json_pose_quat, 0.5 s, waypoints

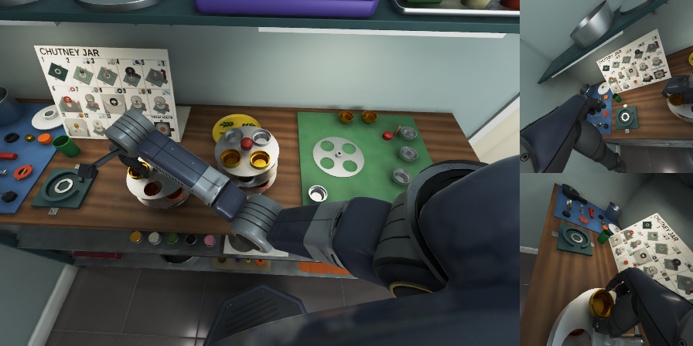R 562 153 122, 0 0 -100, 87 49 0, 37, tips 15 11 124, 15 82 125, 6 45 63, -10 42 56, -22 41 51. L 485 368 393, 0 0 -100, -100 0 0, 96, tips 15 12 123, 21 -106 124, 4 -106 125, -13 -107 122, -28 -104 102. Base. Head -22 57. Camera 98 -24 656, 50 -21 -84, -38 -92 0
{"right": {"position": [0.562, 0.153, 0.122], "rotation": [0.000, 0.504, 0.864, 0.002], "gripper": 0.037, "thumb": [0.015, 0.011, 0.124], "index": [0.015, 0.082, 0.125], "middle": [0.006, 0.045, 0.063], "ring": [-0.010, 0.042, 0.056], "little": [-0.022, 0.041, 0.051]}, "left": {"position": [0.485, 0.368, 0.393], "rotation": [0.002, 0.707, -0.707, 0.000], "gripper": 0.096, "thumb": [0.015, 0.012, 0.123], "index": [0.021, -0.106, 0.124], "middle": [0.004, -0.106, 0.125], "ring": [-0.013, -0.107, 0.122], "little": [-0.028, -0.104, 0.102]}, "base": [0.000, 0.000, 0.000], "head": [-0.392, 0.996]}

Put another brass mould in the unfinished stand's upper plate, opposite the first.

{"right": {"position": [0.562, 0.152, 0.142], "rotation": [-0.001, 0.508, 0.861, 0.001], "gripper": 0.042, "thumb": [0.015, 0.008, 0.124], "index": [0.014, 0.087, 0.125], "middle": [0.006, 0.044, 0.074], "ring": [-0.010, 0.041, 0.064], "little": [-0.021, 0.040, 0.057]}, "left": {"position": [0.485, 0.367, 0.394], "rotation": [0.001, 0.707, -0.707, 0.000]}}
